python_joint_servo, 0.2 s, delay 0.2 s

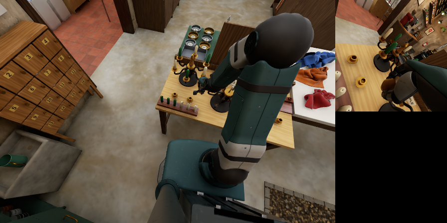R joints -6 29 132 -19 -11, 521 54 187, 3 -11 -99, 97 24 1, 25, tips 16 26 124, 23 67 126, 6 65 125. Torso joints 735. Base. Camera 1 184 886, 43 8 -90, 17 -98 0
arm.servo_j([-0.098, 0.508, 2.299, -0.327, -0.186])
arm.gripper.move(0.025)
arm.move_thumb(0.016, 0.026, 0.124)
arm.move_index(0.023, 0.067, 0.126)
arm.move_middle(0.006, 0.065, 0.125)
torso.move(0.735)
base.move(0.000, 0.000, 0.000)

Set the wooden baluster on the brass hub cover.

arm.servo_j([0.105, 0.411, 2.258, -0.190, -0.190])
arm.gripper.move(0.010)
arm.move_thumb(0.016, 0.038, 0.121)
arm.move_index(0.023, 0.062, 0.124)
arm.move_middle(0.006, 0.060, 0.123)
